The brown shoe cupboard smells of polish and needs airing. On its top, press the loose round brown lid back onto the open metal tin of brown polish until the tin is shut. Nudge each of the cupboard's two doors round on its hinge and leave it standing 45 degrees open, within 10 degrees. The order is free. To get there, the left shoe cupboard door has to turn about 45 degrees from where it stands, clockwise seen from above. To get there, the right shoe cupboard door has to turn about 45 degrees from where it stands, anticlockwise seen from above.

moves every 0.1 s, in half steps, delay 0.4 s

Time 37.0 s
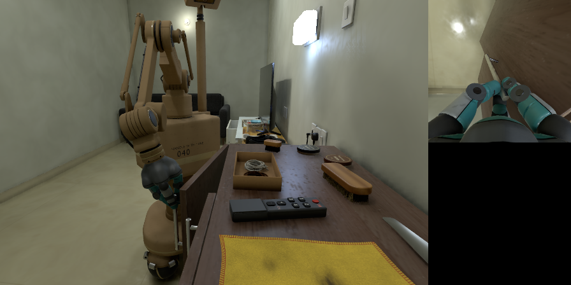C514 R469574392532595498589469468005t500490617i513508622m489507621e453459473

R421496571500532500500t500511491i476487478m522489481
R426496574503530500500t501513490i474486475m524488478
R435498575503530500500t501514488i473485472m525487476
R444498570500526500500t501514489m525487476
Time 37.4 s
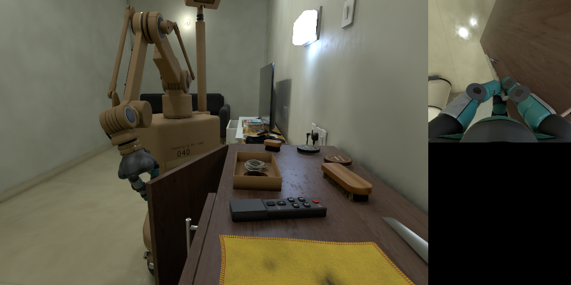C514 R450574405531595490579469448005t500490617i513508622m489507621e444451478

R456496560500522500500t501514489i473485473m525487476
R467496545501516502500t500507495i484492489m514493490
R478498534501512502500t500500499i499500500m499500500
R488498520500508500500t500499500i500500499
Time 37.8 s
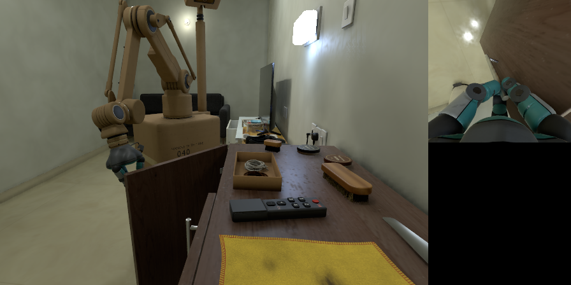C514 R434574420528595484565469431005t500490617i513507622m489507621e435445484

R494498508t500499500i501500497m499501501
R498498501t500499500i501501496
Ri502501496m499501501
Rt500494500i506503496m496502502
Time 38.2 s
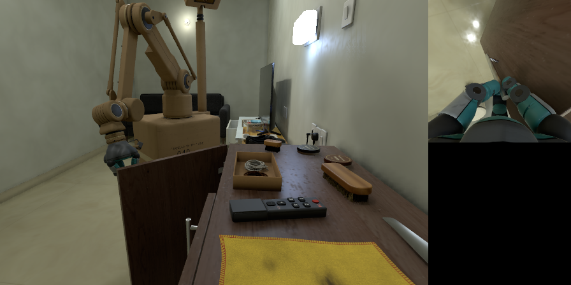C514 R428573429525595481557469424007t500489618i515508623m488507621e430442487

Rt500485502i510506496m488507498
Rt500485501i514508496m486508496
Rt500489501i508505501m490506497
R500488500i503502503m494504499
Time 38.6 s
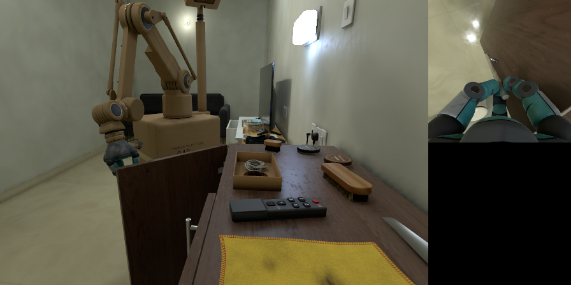C514 R428573430525595480556469424010t500488618i516509620m487508622e430442488

R500470503
R497446505500498500500i497498501
R494424508498496501500i497498500
R497408505494492505500
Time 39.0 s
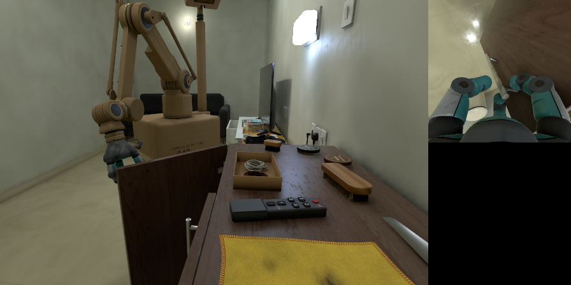C514 R428573430525595480556469424035t500473619i527515617m477513619e430441488

R502400499491488508500
R521416475489482509500
R545450444488480510500
R561478420488480510500
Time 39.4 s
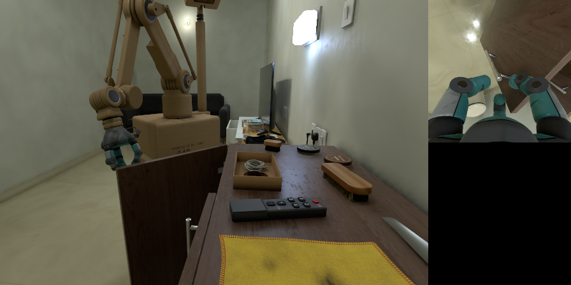C514 R427560431525595480558469425035t500472619i525514619m476514620e432433495

R566492414488480510500
R568498412488480510500
R569500411486480509500
R568500412485480510500
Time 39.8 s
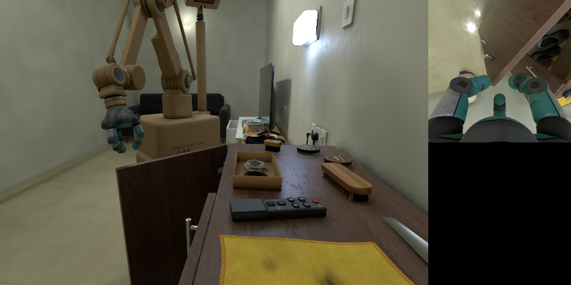C514 R433545423521595476570468436034t500472619i524514619m476514620e439423506

R568500412486480512500
R570500413488480510500
R569500411486480509500
R568500412486480509500
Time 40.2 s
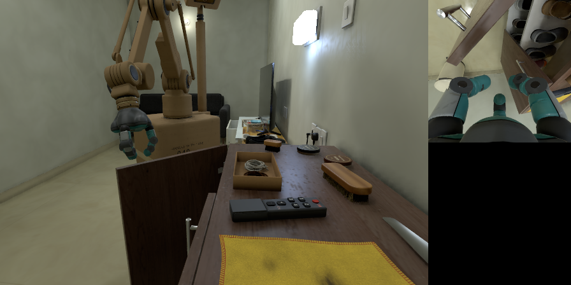C514 R448545404518594471581469450034t500472619i524514619m476514620e445427498

R568500412488480510500
R567506415488480510500
R567516421485480510500
R557538437486482509500
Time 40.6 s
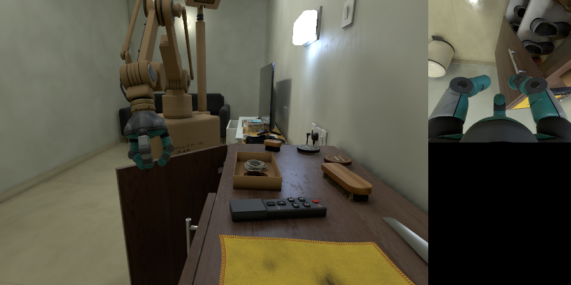C514 R462544386516592465589472465034t500472619i524514619m476514620e452434491

R545562460488484507500
R529576479492488506500
R520578493494492505500
R514570498
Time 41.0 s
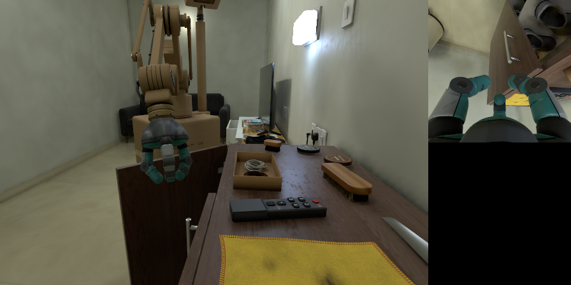C514 R477547368515590460595476482034t500472619i524514619m476514620e459444482

R510556499498498501500t500499501m501499500
R507546499500498500500t500503501i497498501m504498500
R506538501t500504500i496498500m505497499
R503524500t500505500m505497500
